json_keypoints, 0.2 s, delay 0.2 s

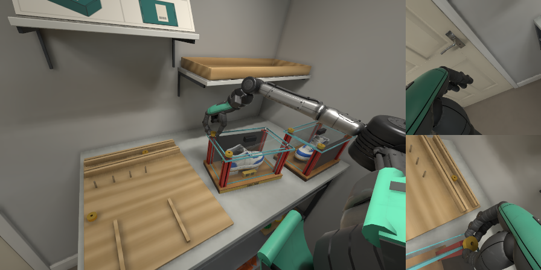R 497 -480 173, -1 0 -100, 93 36 -1, 16, tips 15 31 124, 24 61 124, 6 63 124, -10 41 58, -21 40 52. L 444 285 371, 0 1 -100, -100 0 0, 96, tips 15 12 123, 21 -106 124, 4 -106 125, -13 -107 122, -28 -104 102. Base. Head -42 26. Camera 126 -61 496, 61 -60 -52, -66 -75 8
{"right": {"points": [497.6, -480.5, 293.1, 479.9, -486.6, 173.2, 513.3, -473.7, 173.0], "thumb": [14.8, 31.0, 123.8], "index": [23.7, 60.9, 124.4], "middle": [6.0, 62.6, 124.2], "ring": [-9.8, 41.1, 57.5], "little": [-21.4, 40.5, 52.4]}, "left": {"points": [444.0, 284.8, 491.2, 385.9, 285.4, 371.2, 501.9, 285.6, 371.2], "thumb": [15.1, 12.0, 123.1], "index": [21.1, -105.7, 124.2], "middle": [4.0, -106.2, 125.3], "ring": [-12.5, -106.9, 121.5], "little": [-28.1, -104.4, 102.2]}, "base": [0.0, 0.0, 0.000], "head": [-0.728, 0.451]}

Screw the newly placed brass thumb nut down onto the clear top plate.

{"right": {"points": [499.6, -480.6, 293.5, 489.1, -478.1, 173.5, 509.5, -483.4, 173.5], "thumb": [17.2, 54.5, 114.7], "index": [21.7, 52.9, 121.4], "middle": [5.6, 52.9, 120.0], "ring": [-9.8, 41.4, 56.9], "little": [-21.5, 41.6, 50.9]}, "left": {"points": [444.6, 285.0, 490.9, 386.5, 285.5, 371.0, 502.5, 285.7, 370.9]}}
